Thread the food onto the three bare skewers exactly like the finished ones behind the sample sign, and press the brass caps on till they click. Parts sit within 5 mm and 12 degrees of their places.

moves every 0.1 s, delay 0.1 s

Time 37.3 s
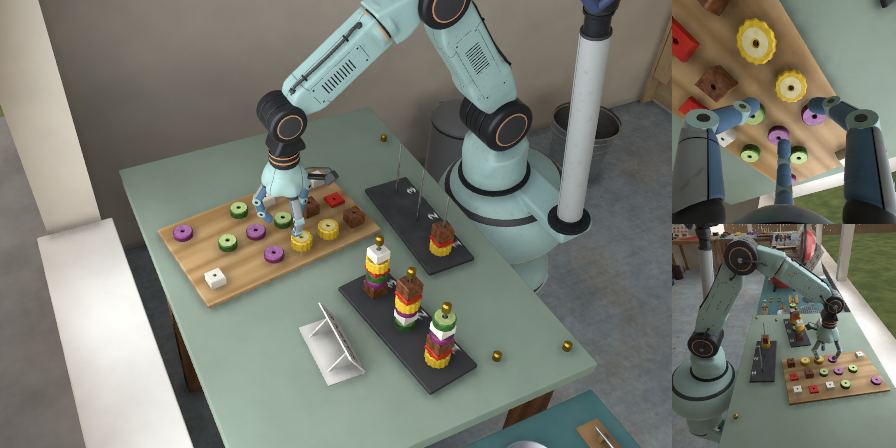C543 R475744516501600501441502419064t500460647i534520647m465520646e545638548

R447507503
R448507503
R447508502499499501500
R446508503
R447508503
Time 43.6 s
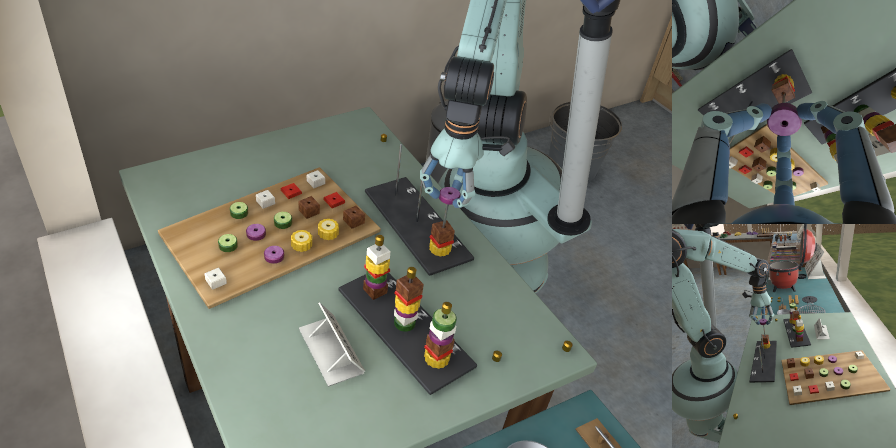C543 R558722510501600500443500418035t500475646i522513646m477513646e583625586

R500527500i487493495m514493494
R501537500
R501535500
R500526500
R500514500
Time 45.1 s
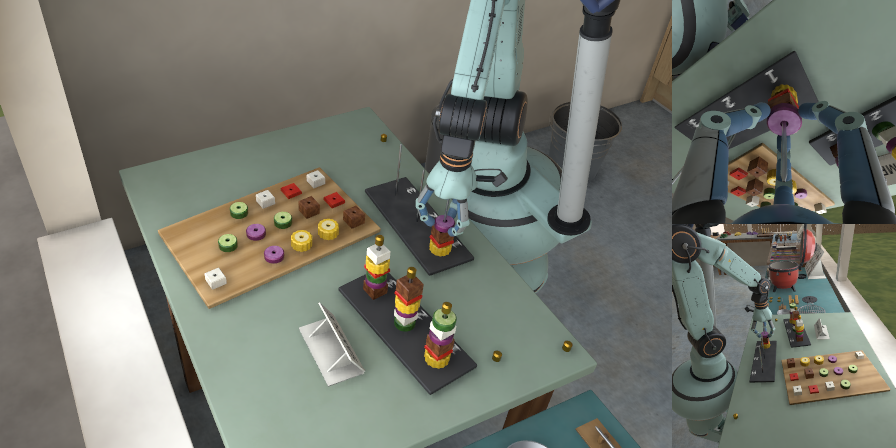C543 R558740510500600500443500418040t500473646i523515646m475514646e579624575

R483477496i510505500m492505500
R468474492t500493500i507503500
R456480489501499500500m498501500
R449490488501498500500
R446496488500498501500
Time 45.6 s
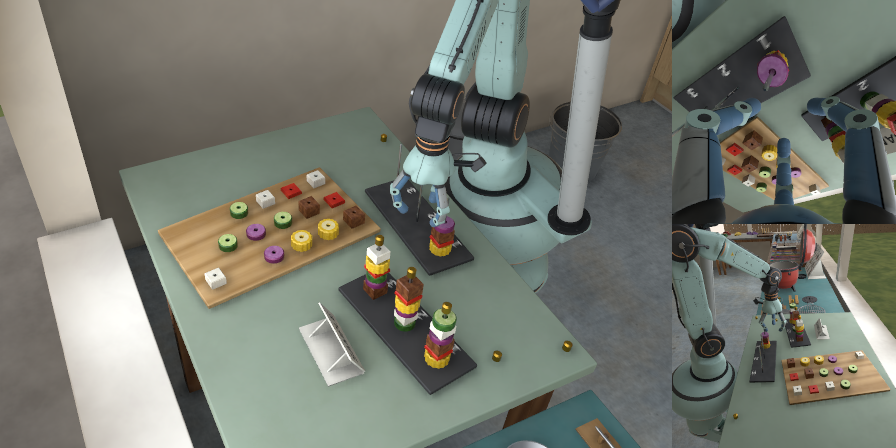C543 R543728507501600500444500417061t500462646i533519646m467519646e581624574

R447497488500498501500
R446497488500498501500
R446499488500498501500
R447506488500498501500
R447512487500498501500
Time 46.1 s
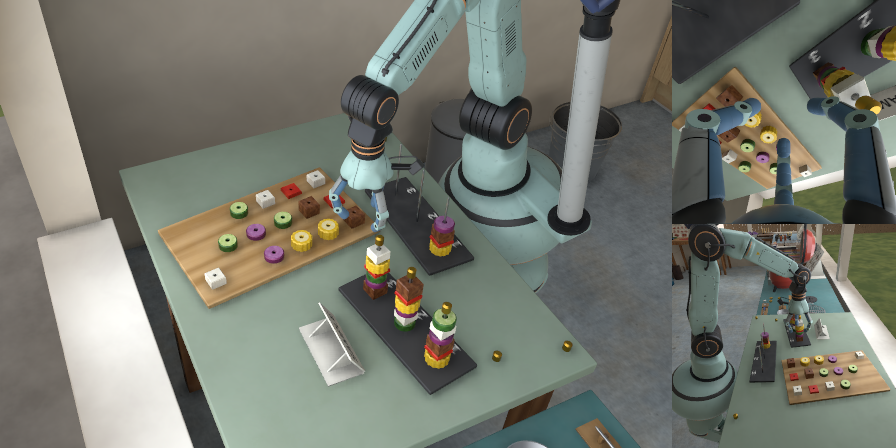C543 R513727501501600500447501415061t500462646i533519646m467519646e569627558

R448516488500498501500
R448517488500498502500
R449518488500498502500
R449518488
R449518488500498501500
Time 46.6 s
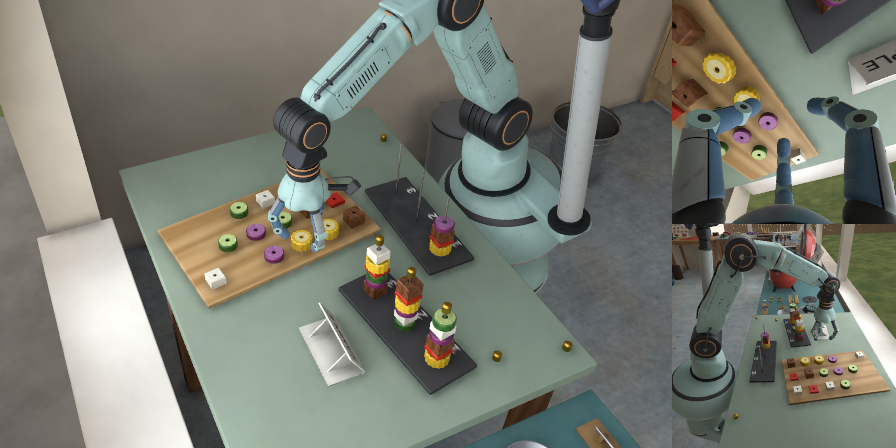C543 R485735494501600500450501413061t500462646i533519646m467519646e550637543

R449518488
R448518487499498501500
R449518488499498501500
R450518488500498501500
R453517489
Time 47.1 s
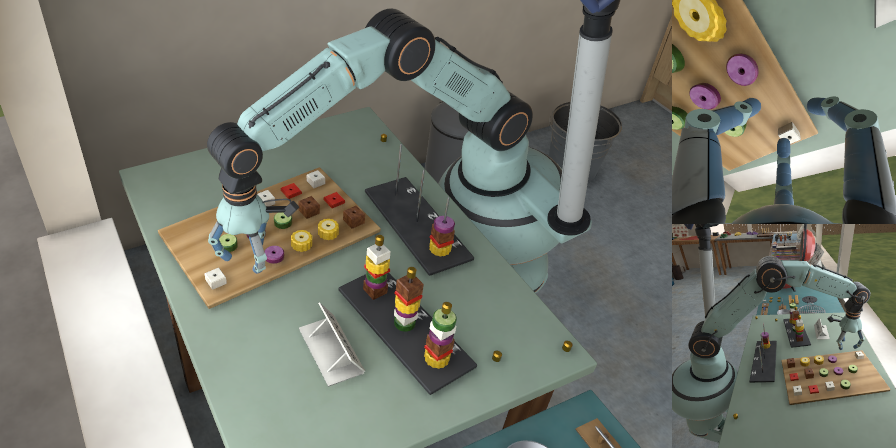C543 R457744489501600500453501412061t500462646i533519646m467519646e529656533

R465513491
R477509494
R488505497
hold
R500500499
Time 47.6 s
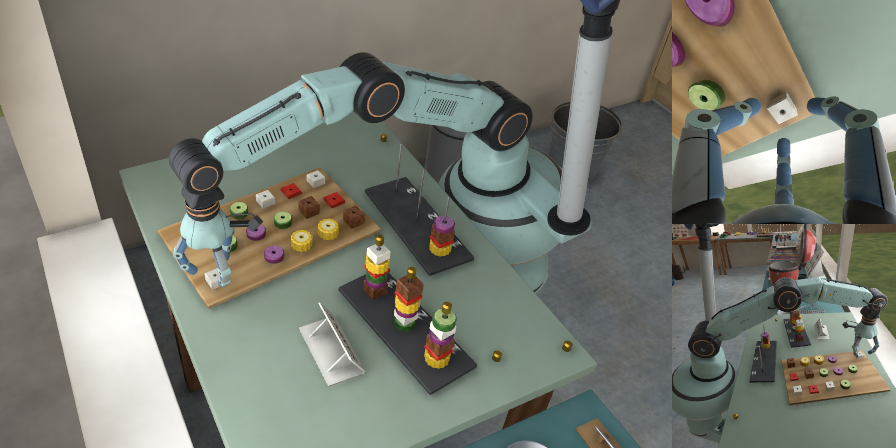C543 R443749486501600500454501411061t500462646i533519646m467519646e517675528

hold
hold
hold
R501510500t500512500i490494500m510494500
R501518500
R501516500t500512500i490494500m510494500
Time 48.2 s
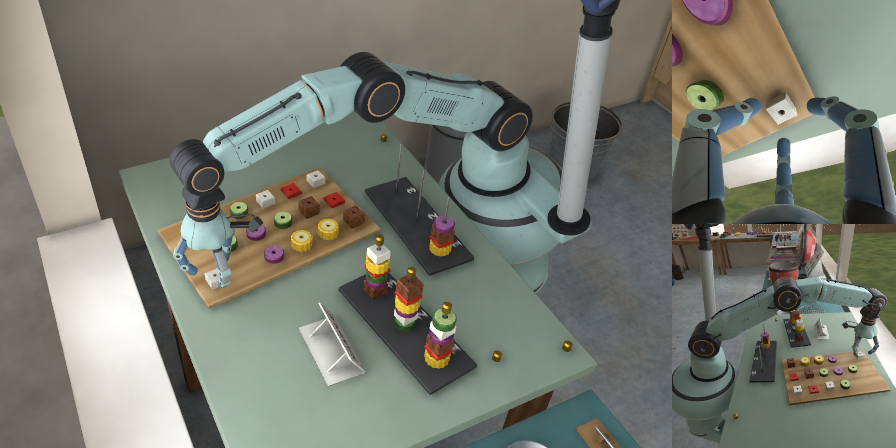C543 R443750485500600500454500411057t500464647i532518647m468518647e517675528

R501508500t500511500i489494500m511494500
Rt500503499i496498499m504498499
Rt500505498i493496497m508496497
Rt500508495i491495494m512492493
Rt500510496i491495495m512491494
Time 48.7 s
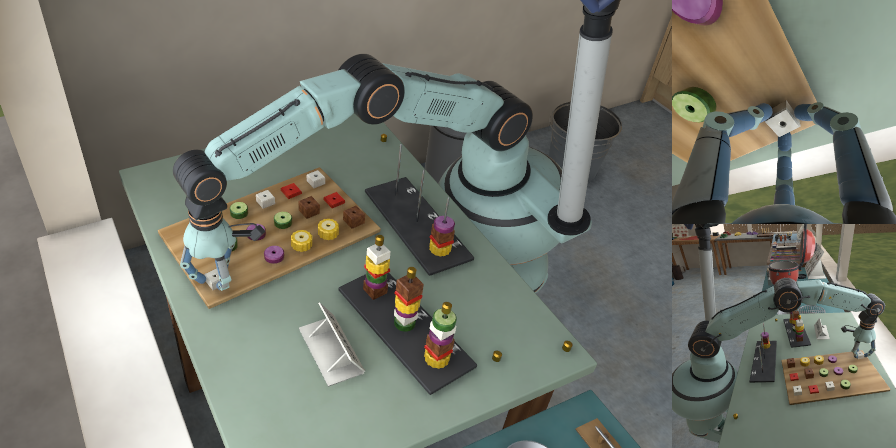C543 R444755485500600500454500411032t500476646i519511646m478514647e517675528

Rt500511496i491495496m512490494
Rt500508498i496498499m507492497
R499497500
R501494500
R507494502m508491496
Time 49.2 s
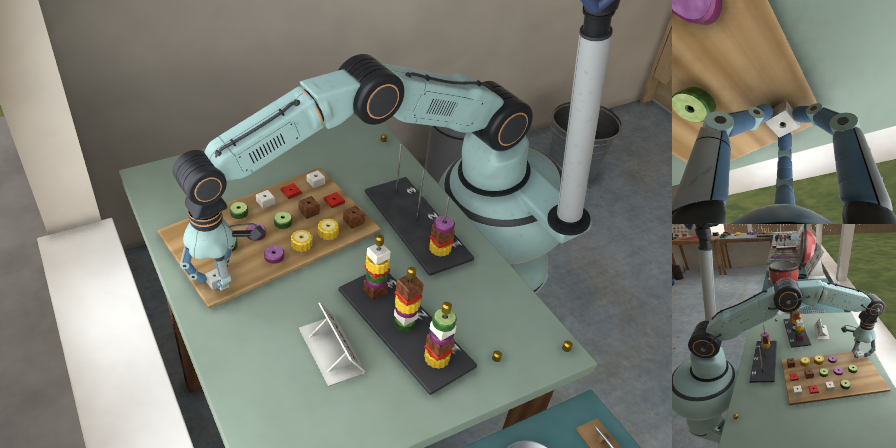C543 R444755485500600500454500411029t500477646i517510644m479513646e517675528

R516493504
R529489507
R541485509500501500500
R548482510500502500500
R549482511t500509497i494496498m510489495
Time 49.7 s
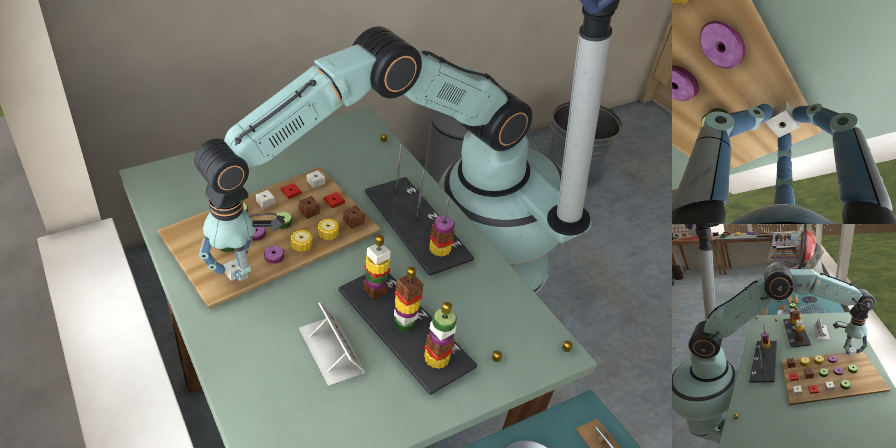C543 R455749488500600500453500412029t500477646i517510645m479513646e526660531

R548482511500502499500t500511496i493495497m511488494
R549482511t500511495
R550482511501502499500m512489494
R549482511501502499500
R548482510500502499500
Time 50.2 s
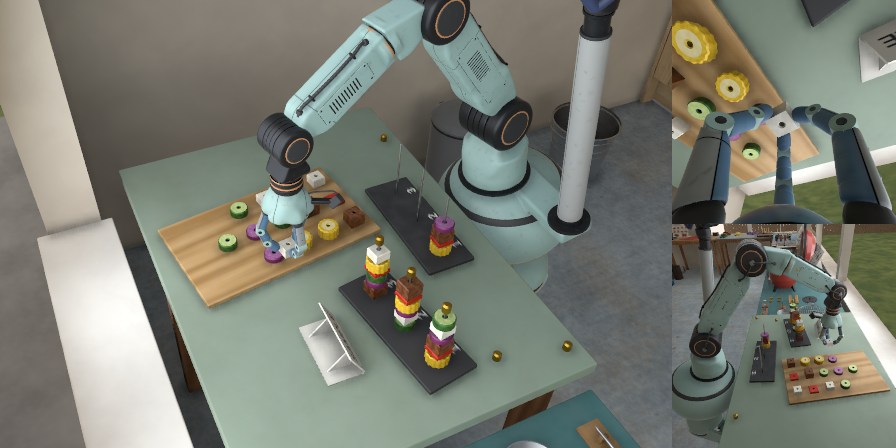C543 R482740494499600500450500413029t500477646i516510645m479512646e545640541

R550482510
R549482511501502499500
R548482511
R549482510500502499500
R549482510500502499500i494495497m512488494
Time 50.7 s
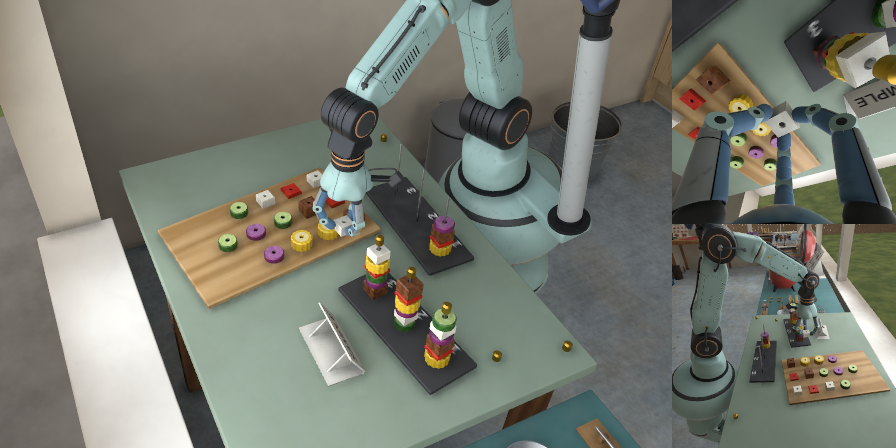C543 R509730499499600500447500415029t500477646i516510645m479512646e565629554

R548482511
R549482511500502499500
R550483510500502499500
R550484510501502499500
R547487510501502498500
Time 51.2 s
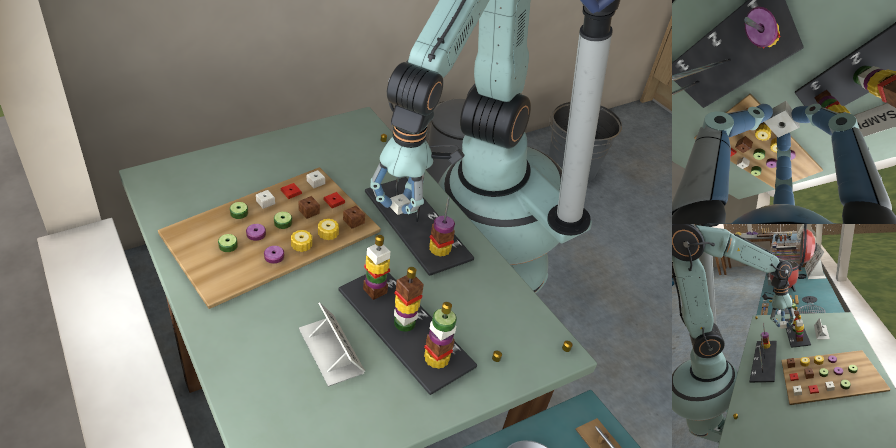C543 R534722504499600499444499417029t500476646i516509645m479512646e580624572

R546489510500502498500
R534493507
R523496504
R511498501
Rt500508497i500499500m507490496
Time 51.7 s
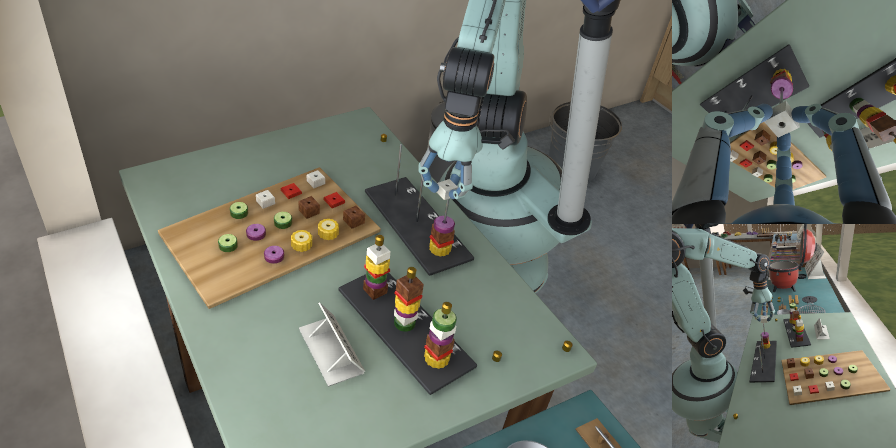C543 R557717509499600500442499418029t500476646i516509645m479512646e583625587

R500500500
Rt500509497
Ri499498499
hold
hold
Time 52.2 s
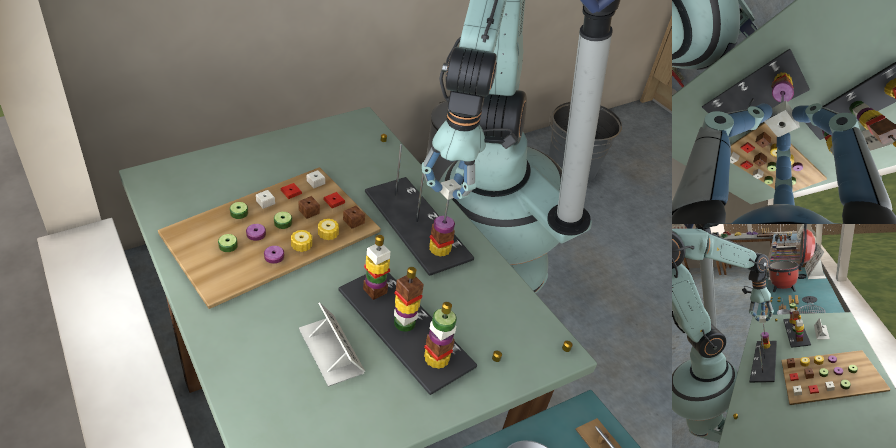C543 R558717510500600500442500418030t500476646i517510645m478512646e583626587

R499502500501502500500
R499505500502504500500
R500509499
R500511500
R500511500
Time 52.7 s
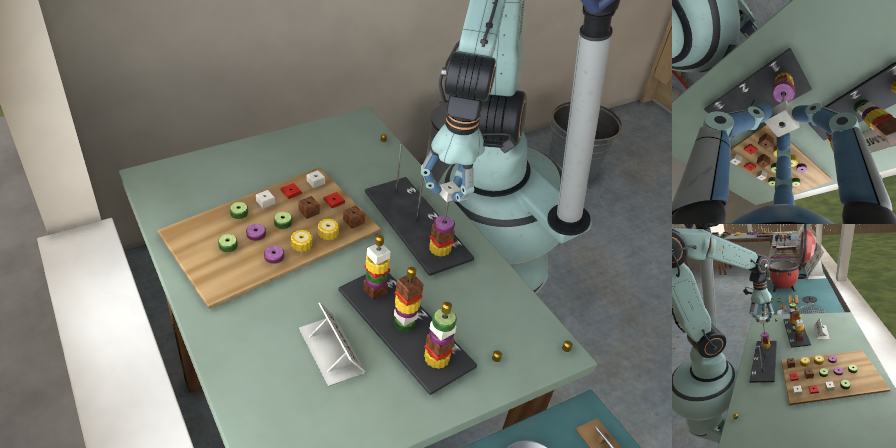C543 R558719509501600502439502420030t500476647i517509645m478512646e583625585

R500511500
R500521500
R500531500
R500530500t500510496i498498499m508490495
R500522500t500511495i497497498m510489494
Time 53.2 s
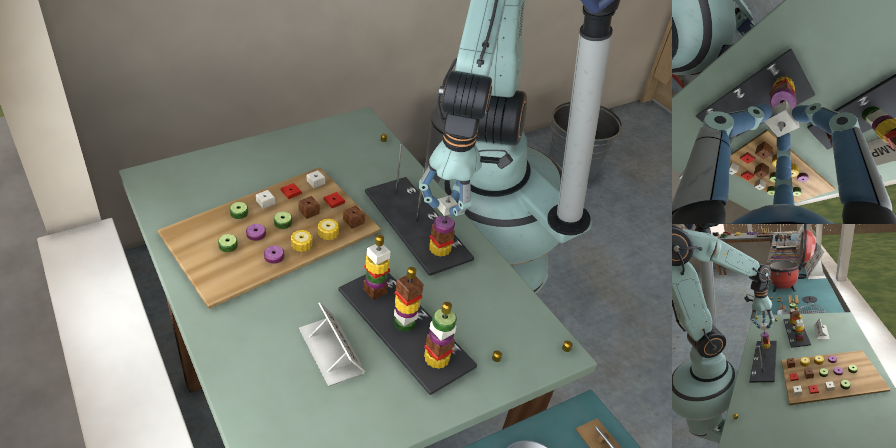C543 R558727509501600502439502420030t500476647i517509645m478512646e581625580

R500511501t500512495i495496498m511488494
Rm512488493
hold
Rt500508497i500499500m508491496
hold
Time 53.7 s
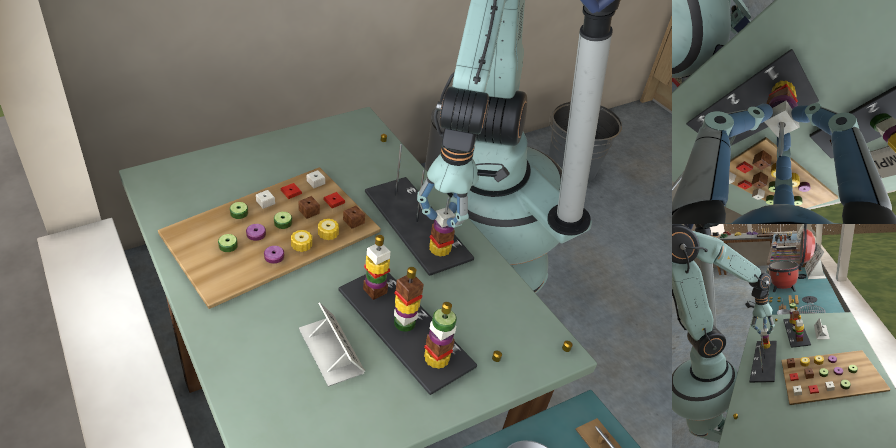C543 R558735510500600502439502420029t500476646i517509645m479512646e580624577

hold
Rt500504499m504495498
R500499499t500501500i499500500m500499500
Rt500498500i501501500m498501500
R500498500t500496500i503502500m496502500
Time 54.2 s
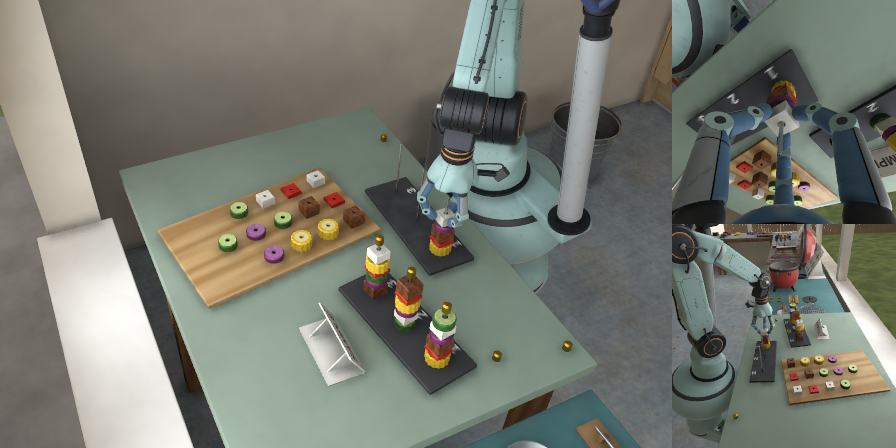C543 R558735509500600502439501420031t500475647i517509645m478513647e580624577

R500492500t500490499i511506500m491505499
R498485500t500485499i515509501m488507499
R487481501t500490500m491505500
R473482501i508505501m496503500
R460493500
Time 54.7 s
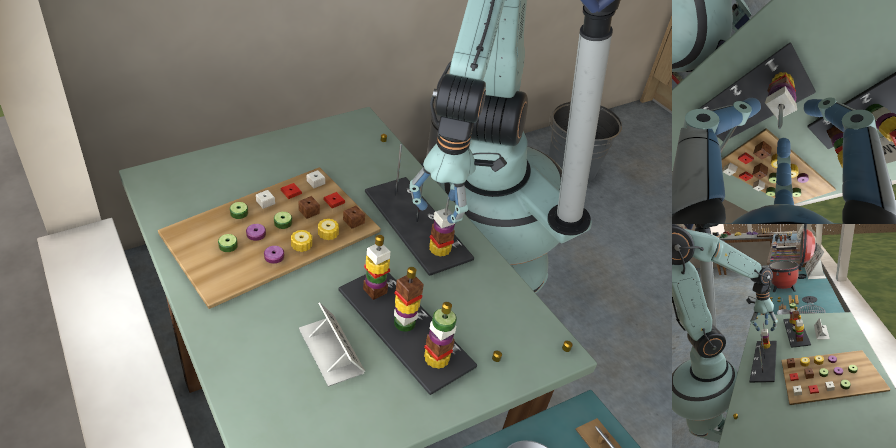C543 R555729510500600501440501420058t500461646i530517646m467519646e582625580

R452505500500500500500
R449511500
R448512500500499501500
R448513500
R449513500
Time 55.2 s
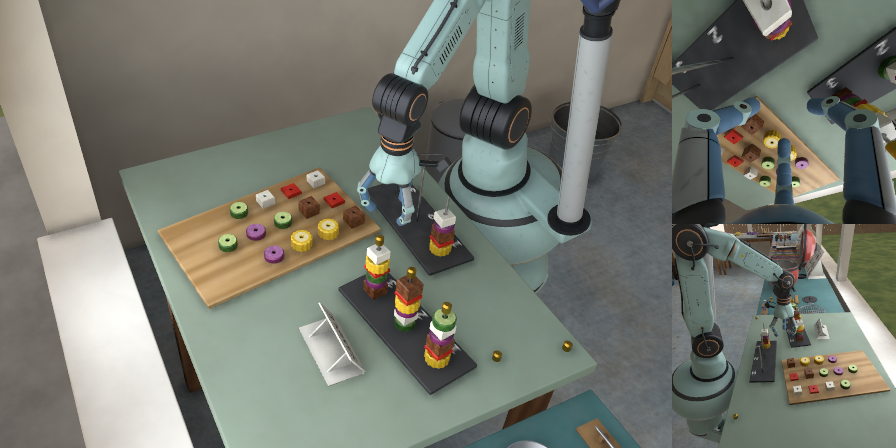C543 R528731510502600501440502420061t500461647i533519646m467520646e578625567

R448512500
R449512500500499501500
R448513501
R448513501
R449513500
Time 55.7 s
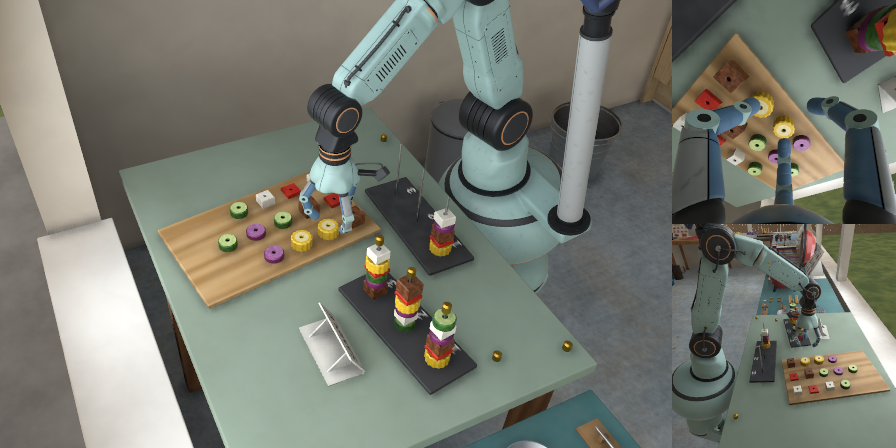C543 R499738511502600501441502419061t500461647i533519646m467520646e561630553

R449513500499499501500
R448513500
R448512500
R449512499
R449513500500499502500
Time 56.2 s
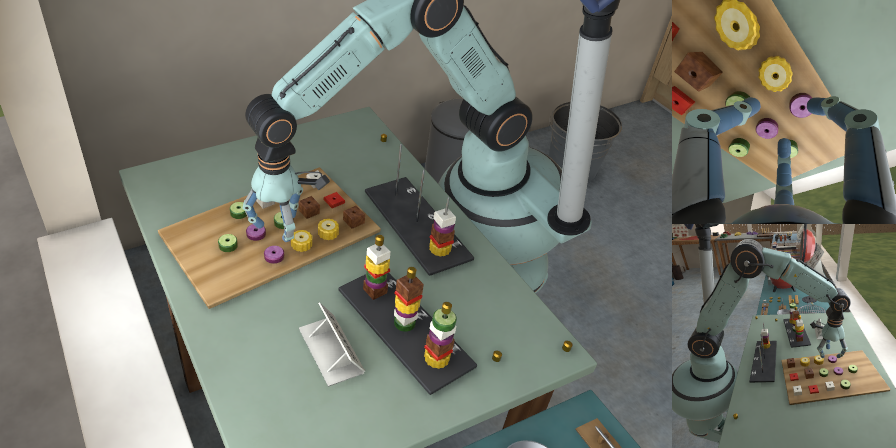C543 R471744511502600500442501419061t500461647i533519646m467520646e542641546

R450513500
R454512500
R465509499
R478506499
R489503500
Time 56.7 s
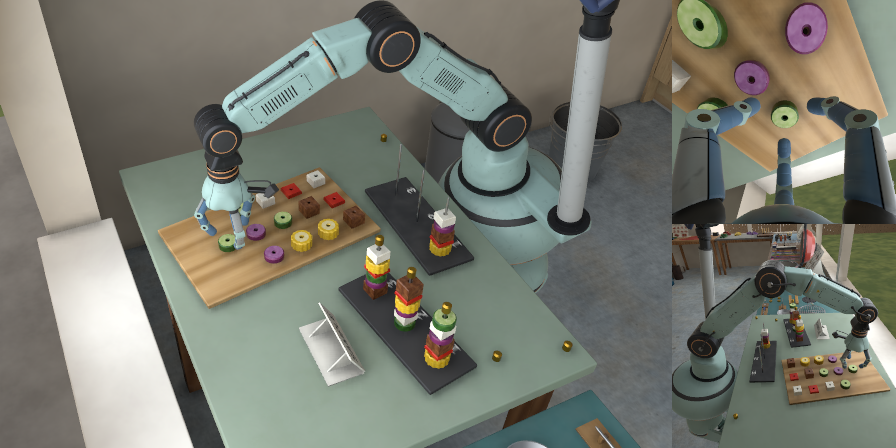C543 R448749511501600500442501418061t500461647i533519646m467520646e524656542

R497501500
hold
hold
hold
R499510500t500512500i490494500m510494500
R499519501
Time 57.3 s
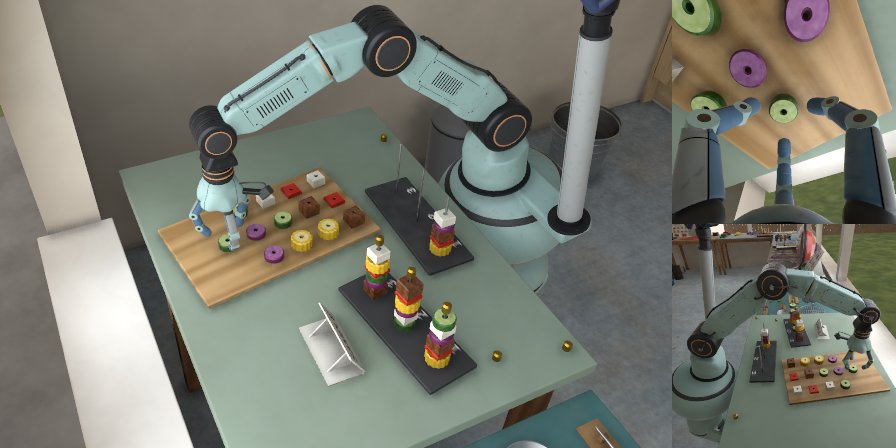C543 R446750511500600500442500418061t500461647i533519646m467520646e523658541

R499517501t500512500i490494500m510494500
R499509500i494497500m509495500
Rt500505500i496498500m504498500
R500501500t500501500i499500500m500499500
Rt500505498i494497498m504497498
R500500500t500509496i489494495m510494495
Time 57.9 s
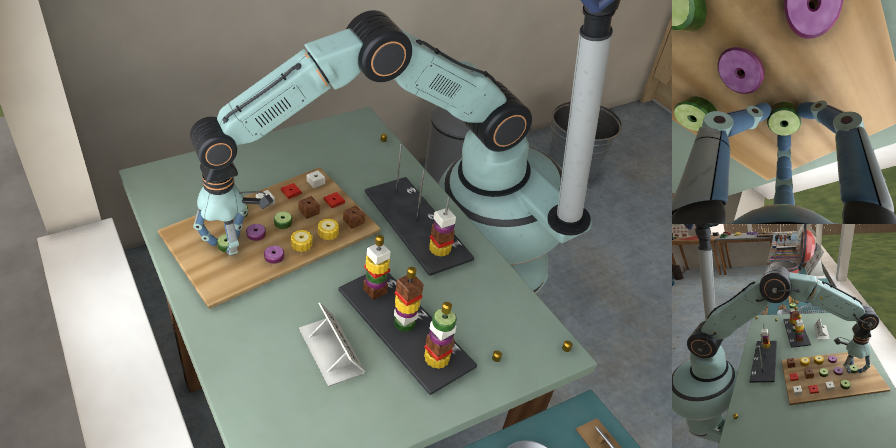C543 R446756512500600500442500418036t500474647i523513647m477513647e521661541

R500497500t500512495i485491493m514492493
R501494500i487492494
R504489500t500510496m513493494
R510484500
R526480500m512493495
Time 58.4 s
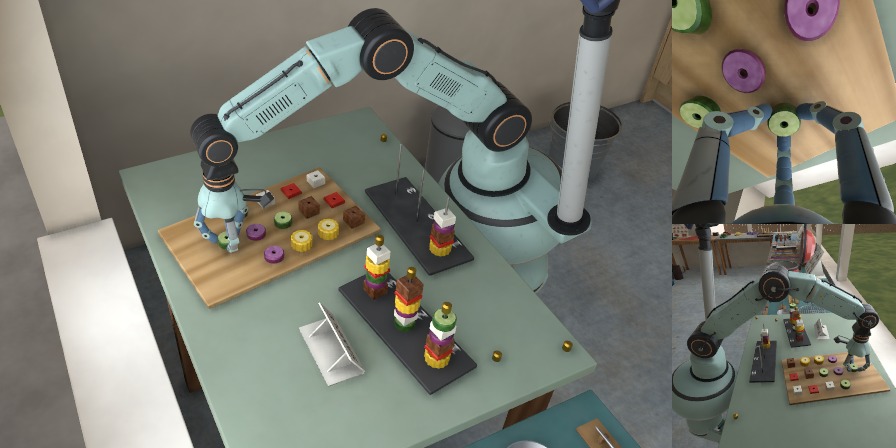C543 R446754512500600500442500418033t500476646i521512646m479512646e522659541

R541477500
R550478500
R554481500
R554483500
R553483500
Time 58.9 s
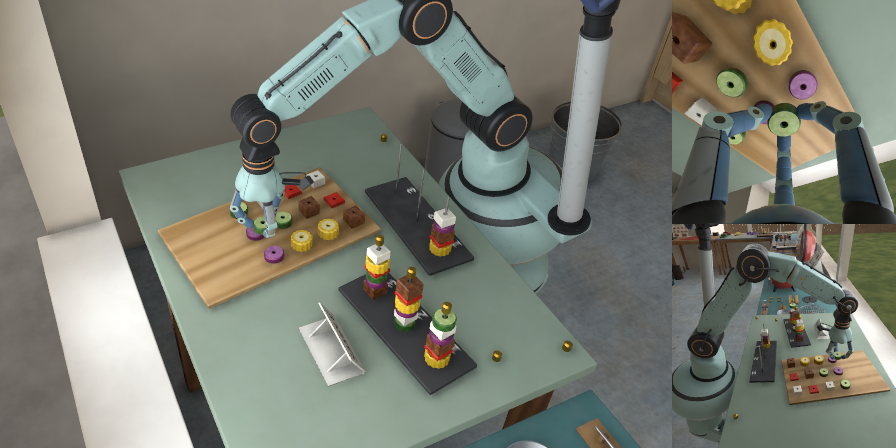C543 R468743511499600500442499418033t500476646i521512646m479512646e539642545

R554482500
R554482500
R555483500
R554483500
R554483499
